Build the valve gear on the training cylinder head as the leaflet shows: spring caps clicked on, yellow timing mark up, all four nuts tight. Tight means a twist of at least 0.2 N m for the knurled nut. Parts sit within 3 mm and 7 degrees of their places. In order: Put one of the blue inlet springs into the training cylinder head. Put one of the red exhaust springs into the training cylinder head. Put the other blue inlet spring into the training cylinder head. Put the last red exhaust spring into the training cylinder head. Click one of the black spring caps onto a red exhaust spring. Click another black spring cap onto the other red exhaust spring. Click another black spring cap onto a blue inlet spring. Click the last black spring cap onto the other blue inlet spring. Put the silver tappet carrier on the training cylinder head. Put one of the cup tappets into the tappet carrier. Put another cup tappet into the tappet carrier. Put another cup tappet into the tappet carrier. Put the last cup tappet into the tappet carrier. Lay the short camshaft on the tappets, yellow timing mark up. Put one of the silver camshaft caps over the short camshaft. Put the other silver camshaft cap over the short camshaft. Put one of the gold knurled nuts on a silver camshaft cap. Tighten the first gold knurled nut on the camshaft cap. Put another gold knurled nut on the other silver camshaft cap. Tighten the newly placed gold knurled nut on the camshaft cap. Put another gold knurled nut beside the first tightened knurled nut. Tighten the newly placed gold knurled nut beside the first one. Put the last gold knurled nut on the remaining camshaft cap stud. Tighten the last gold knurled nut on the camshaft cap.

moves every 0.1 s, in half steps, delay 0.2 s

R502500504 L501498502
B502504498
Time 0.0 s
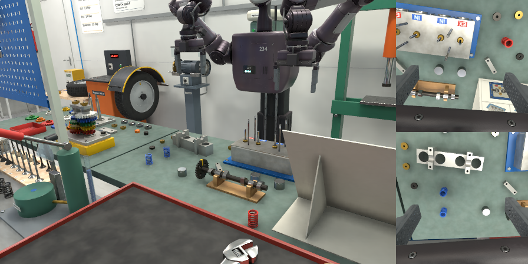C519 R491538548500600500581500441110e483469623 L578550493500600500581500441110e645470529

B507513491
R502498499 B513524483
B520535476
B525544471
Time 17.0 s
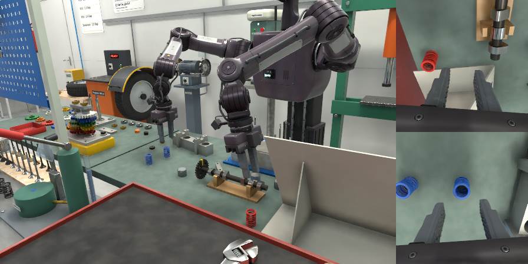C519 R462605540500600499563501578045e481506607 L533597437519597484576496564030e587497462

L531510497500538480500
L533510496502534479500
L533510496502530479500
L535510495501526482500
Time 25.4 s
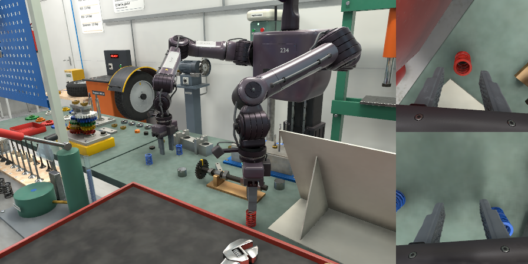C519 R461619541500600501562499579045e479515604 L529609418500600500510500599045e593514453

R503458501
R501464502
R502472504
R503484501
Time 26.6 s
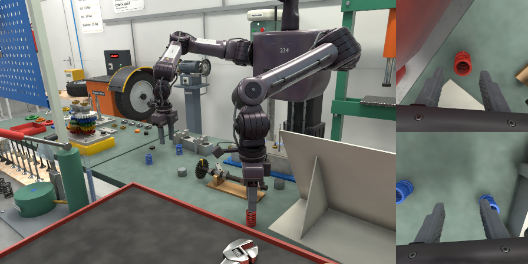C519 R463608542500600501562499579045e480510608 L529609418500600500510500599045e593514453

R541498512e501496508
R528502509e500500504
R516506506499500498500
R508506503
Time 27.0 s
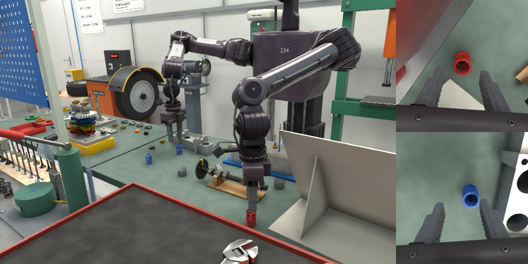C519 R472607544499600500562501578045e480510613 L529608418500600500510500599045e593514453

hold
hold
hold
R504514505
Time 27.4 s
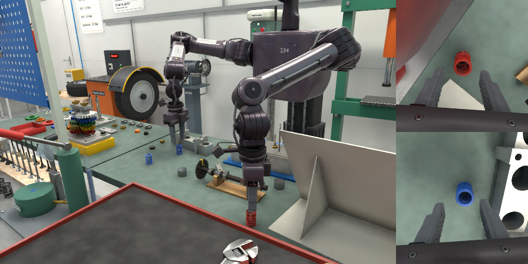C519 R473608545500600499562500578045e480510614 L529609418500600500510500599045e593514453

R504530509
R503538507
R502538504501498502500
R503532501
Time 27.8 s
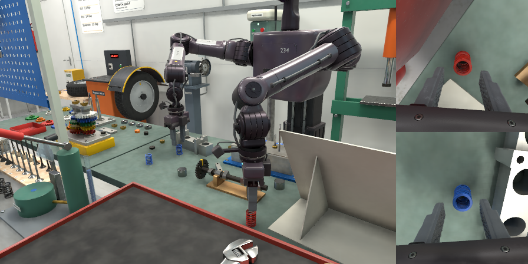C519 R474613546500600500562500578045e480512614 L529608418500600500510500599045e593514453

R503522501
R503510501
hold
hold
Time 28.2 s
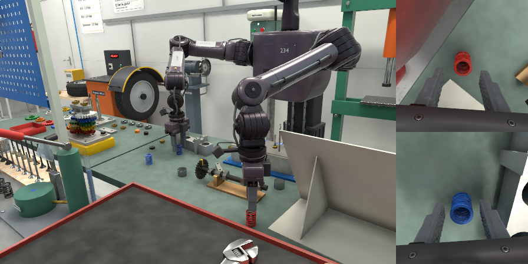C519 R474619546500600500562500579045e479515612 L529609418500600500510500599045e593514453

R503498501500500500460
R503498501500500500460
R503498501500500500460
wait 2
R501498502500500500466
hold
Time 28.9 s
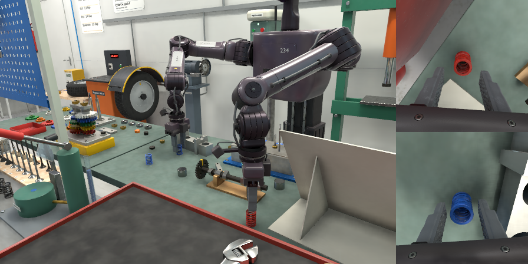C519 R474619546500600500562500579034e479515612 L529609418500600500510500599045e593514453

hold
R503494501 L503502503
R504474500 L503514503
R508450499 L503530503
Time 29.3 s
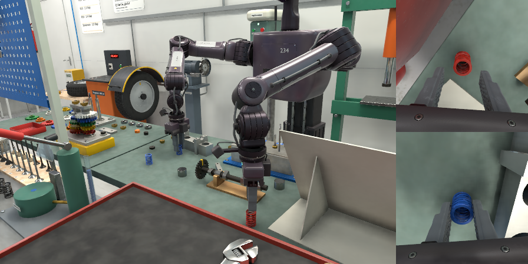C519 R474619546500600500562500579027e479515612 L529609418500600500510500599045e593514453

R517428494e505470502 L503536503
R533416490500500500500e508462499 L503536501500500500500e480536505
R549414482e507462490 L503530501e485534507
R562420476e507460481 L503522503
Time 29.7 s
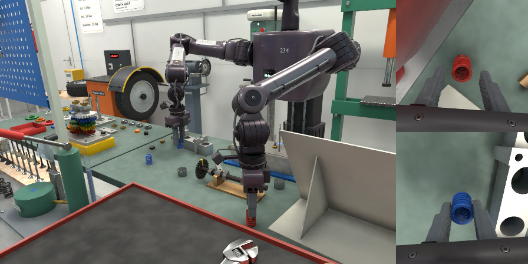C519 R475610545500600500562500579027e480511614 L529614418500600500510500599045e592517453

R572426474e512448468 L503510503
R577434472e513448461
R583442469e519444454 L503498501
R586448468e520448452
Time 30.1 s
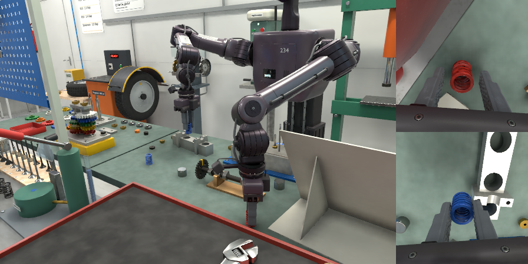C519 R488592540499600499562501579027e483501611 L529620418500600500510500600045e591522453

R588452467e524450447
R590454466e530450445
R590456466e530458445
R590460466e527470444 L503498503
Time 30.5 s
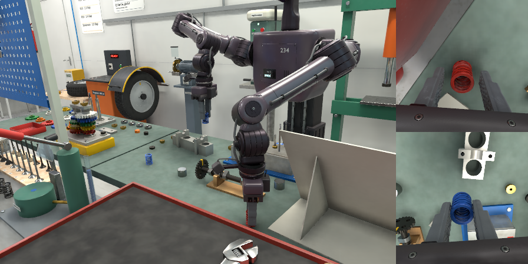C519 R506580533499600500562501579027e487489602 L529620418500600500510500600045e591522453

R590468466e527478439
R590476466e528482435
R584486468e528488435
R579494471e529494438
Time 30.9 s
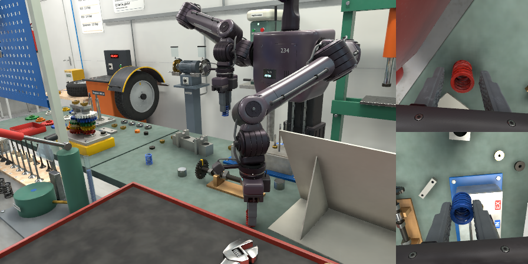C519 R525572524499600500562500578027e494481589 L529620418500600500510500600045e591522453

R571498472e529498443
R562498476e528500450
R551498481e523500459
R542502485e520502467
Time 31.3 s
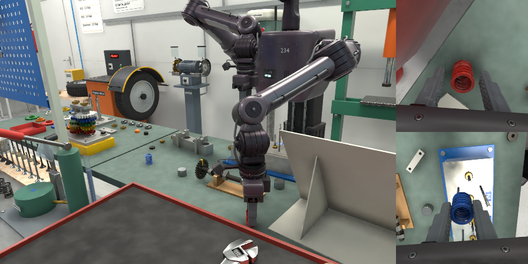C519 R543570517499600500562500579027e500479575 L529620418500600500510500600045e591522453

R529508491e514504474
R518516496
R508528499
R501542502
